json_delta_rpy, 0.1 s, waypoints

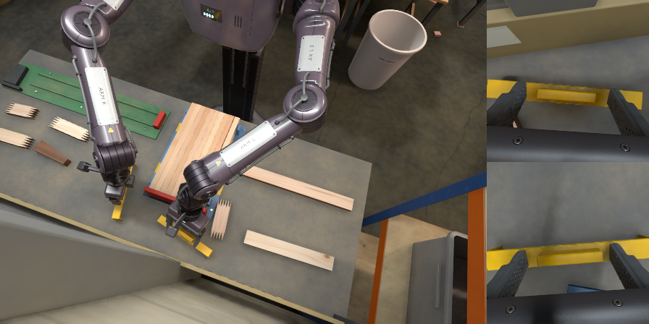R 615 -180 60, 6 -24 -97, -97 -25 1, 92. L 685 72 76, 42 -11 -90, -24 -97 0, 92. Base. Camera 745 232 933, -38 -7 -92, -33 94 6

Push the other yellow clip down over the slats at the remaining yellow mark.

{"right": {"position": {"x": 0.7, "y": -0.5, "z": -1.0}, "rotation": {"roll": 0.0, "pitch": -0.1, "yaw": 0.3}}, "left": {"position": {"x": 0.3, "y": 0.2, "z": -13.1}, "rotation": {"roll": -0.1, "pitch": -0.2, "yaw": 0.6}}, "base": {"forward": 0.0, "left": 0.4, "turn_left": 0.0}}
